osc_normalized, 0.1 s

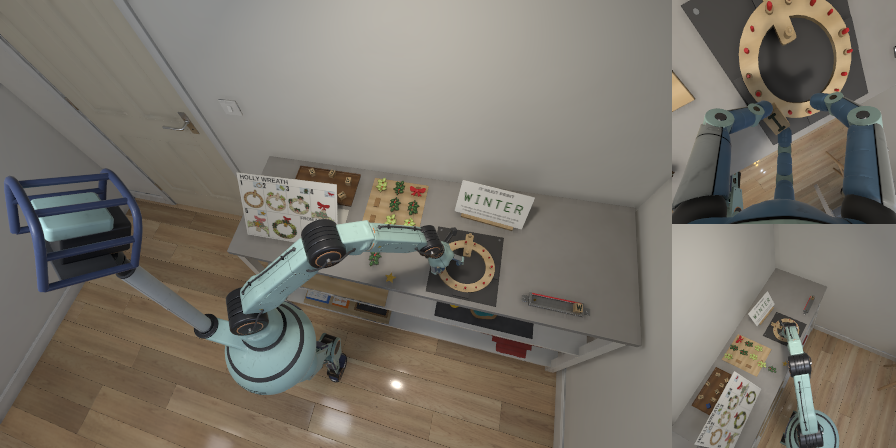R 369 -560 960, 17 -27 -95, -83 -56 1, 43, tips 0 -24 146, 36 21 147, -19 12 146. Base. Camera -178 -541 2266, 41 28 -87, 28 -94 -17

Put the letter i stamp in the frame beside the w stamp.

[-0.109, -0.101, -0.023, -0.006, -0.005, -0.032, 0.61, 0.000, 0.000, 0.000, 0.000, 0.000, 0.000, 0.000, 0.000, 0.000, 0.000, 0.000, 0.000]
